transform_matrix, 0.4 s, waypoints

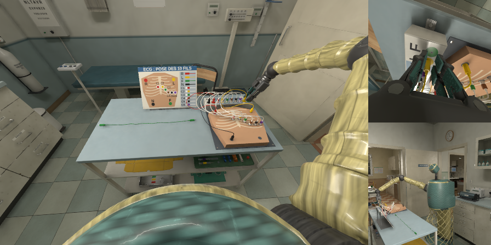R 820 -594 906, 1 38 -92, -100 8 2, 21. Base. Head -8 47. Camera 130 -12 1453, 68 -9 -73, -14 -99 0
matrix: -0.078 -0.997 0.014 0.820 -0.921 0.077 0.381 -0.594 -0.381 0.016 -0.924 0.906; gripper: 0.021
base: 0.000 0.000 0.000
head: -0.137 0.820

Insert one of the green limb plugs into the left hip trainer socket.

matrix: -0.077 -0.997 0.015 0.818 -0.921 0.077 0.381 -0.605 -0.381 0.016 -0.925 0.993
base: 0.000 0.000 0.001
